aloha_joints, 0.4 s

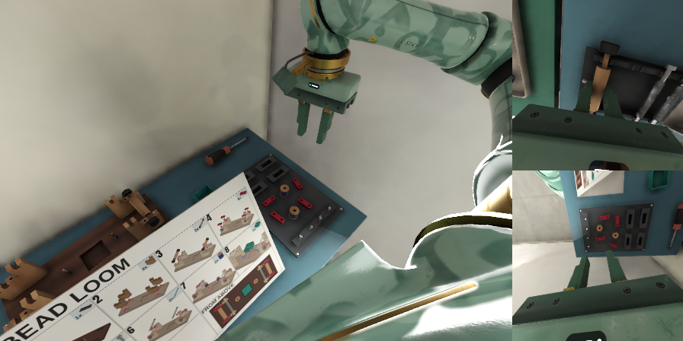R joints 88 70 -70 125 149 -133 -5, 343 -308 314, -7 0 -100, 93 36 -7, 32. L joints 57 95 -112 128 60 -53 77, 171 418 25, 0 0 -100, 21 -98 0, 21. Torso joints 424. Base. Head -31 50. Camera 105 -39 610, 55 -32 -77, -51 -86 0
[0.991, 1.656, -1.958, 2.242, 1.055, -0.926, 1.350, 0.19, 1.534, 1.214, -1.228, 2.186, 2.606, -2.318, -0.087, 0.29, 0.424, 0.000, 0.000, 0.000, -0.535, 0.881]

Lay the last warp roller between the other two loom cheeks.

[1.064, 1.662, -1.793, 2.235, 1.356, -1.104, 1.261, 0.00, 1.534, 1.211, -1.229, 2.182, 2.605, -2.319, -0.087, 0.29, 0.424, 0.000, 0.000, 0.000, -0.537, 0.879]
